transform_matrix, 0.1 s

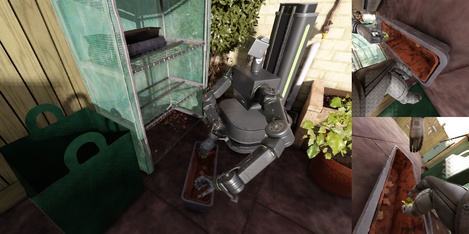R 446 268 139, 24 4 -97, 71 67 21, 14, tips 13 21 104, 13 58 105, 5 37 61, -8 34 54, -18 33 49. L 560 528 195, 80 7 -59, 20 91 37, 46, tips 13 -10 104, 18 -69 105, 3 -69 105, -10 -69 102, -24 -70 92. Camera 714 973 962, -11 -81 -57, -99 16 -4
right matrix: -0.660 0.710 0.244 0.446 0.739 0.673 0.041 0.268 -0.136 0.207 -0.969 0.139; gripper: 0.014; thumb: 0.013 0.021 0.104; index: 0.013 0.058 0.105; middle: 0.005 0.037 0.061; ring: -0.008 0.034 0.054; little: -0.018 0.033 0.049
left matrix: -0.560 0.198 0.804 0.560 0.417 0.906 0.068 0.528 -0.715 0.374 -0.590 0.195; gripper: 0.046; thumb: 0.013 -0.010 0.104; index: 0.018 -0.069 0.105; middle: 0.003 -0.069 0.105; ring: -0.010 -0.069 0.102; little: -0.024 -0.070 0.092

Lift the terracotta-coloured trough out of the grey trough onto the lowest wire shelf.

right matrix: -0.669 0.703 0.243 0.446 0.731 0.681 0.045 0.267 -0.134 0.208 -0.969 0.132; gripper: 0.013; thumb: 0.013 0.022 0.104; index: 0.013 0.057 0.105
left index: 0.018 -0.069 0.106
